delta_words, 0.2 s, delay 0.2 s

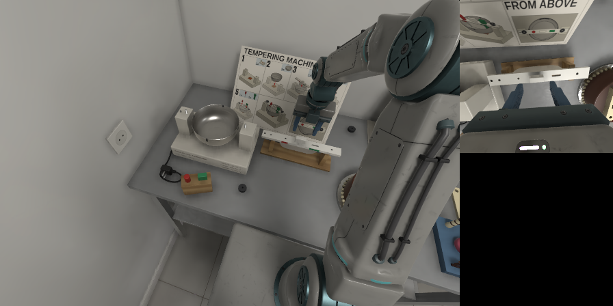R 254 561 479, 0 100 0, 95 0 -31, 55. Base. Camera 719, 0 83 56, 100 0 0

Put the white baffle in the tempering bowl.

R down 35 near 1 close 3 B500500500
